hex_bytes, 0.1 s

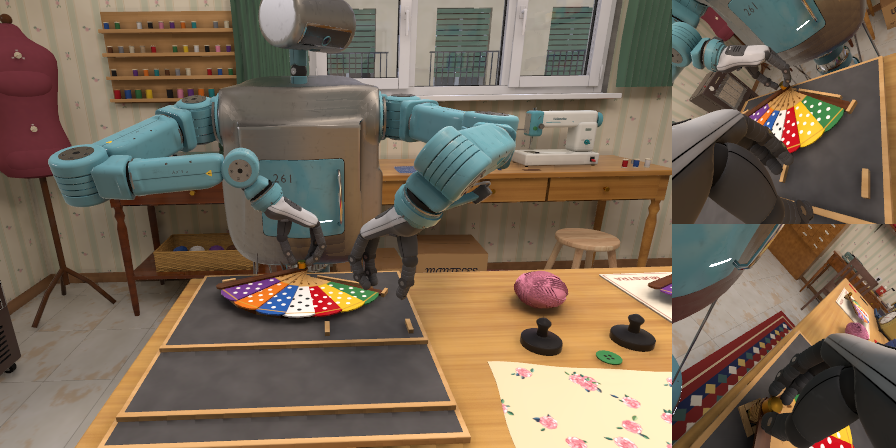R -78 329 798, -1 100 0, 99 1 16, 18, tips 15 31 124, 24 63 126, 7 64 125. L 72 281 576, 0 100 -1, 72 -1 -69, 42, tips 15 -18 124, 21 -75 125, 4 -75 125. Base. Camera 385, 0 30 95, 100 1 0

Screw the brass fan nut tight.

8048018068027FF5AEC6B8008008008008008008008008008008008008008008008FD800800800800800800800800800800800800
